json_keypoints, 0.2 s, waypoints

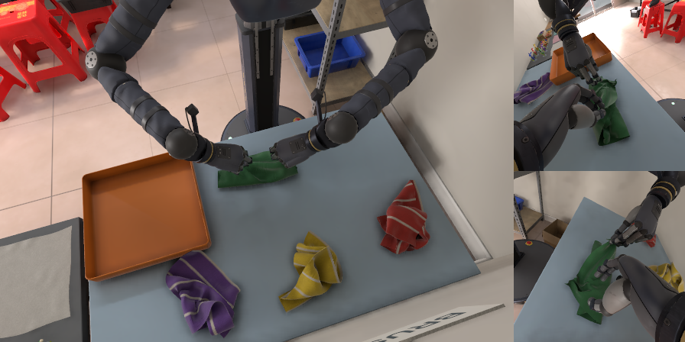R 393 -237 70, -18 1 -98, 23 97 -3, 43, tips 15 17 124, 24 75 126, 5 76 126, -10 42 65, -21 39 59. L 421 -84 92, -31 1 -95, -1 100 1, 0, tips 19 -53 122, 23 -69 125, 6 -55 124, -10 -43 56, -22 -42 50. Base. Camera 829 -262 847, -44 10 -89, 28 96 -3
{"right": {"points": [414.6, -238.9, 187.9, 385.8, -268.0, 70.8, 400.1, -206.4, 69.1], "thumb": [15.0, 17.2, 123.9], "index": [23.7, 74.9, 125.5], "middle": [5.3, 75.8, 125.6], "ring": [-9.8, 41.6, 64.8], "little": [-21.2, 38.6, 58.6]}, "left": {"points": [458.6, -85.4, 206.1, 421.4, -74.3, 92.1, 421.5, -94.3, 91.9], "thumb": [19.2, -52.8, 121.9], "index": [23.1, -68.5, 124.8], "middle": [5.8, -55.0, 124.5], "ring": [-10.4, -42.6, 55.5], "little": [-21.9, -41.8, 50.5]}, "base": [0.0, 0.0, 0.000]}

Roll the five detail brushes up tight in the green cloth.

{"right": {"points": [397.4, -236.1, 180.4, 372.9, -263.0, 62.0, 393.2, -204.9, 60.6], "thumb": [15.3, 18.7, 124.7], "index": [23.7, 75.0, 125.5], "middle": [5.2, 76.1, 125.5], "ring": [-9.8, 40.6, 65.2], "little": [-20.2, 38.2, 57.7]}, "left": {"points": [458.5, -86.2, 206.5, 421.3, -75.1, 92.5, 421.5, -95.1, 92.3], "thumb": [16.8, -60.2, 118.4], "index": [22.8, -66.1, 124.0], "middle": [5.4, -49.9, 121.8], "ring": [-10.7, -42.7, 55.5], "little": [-21.0, -41.0, 51.1]}}
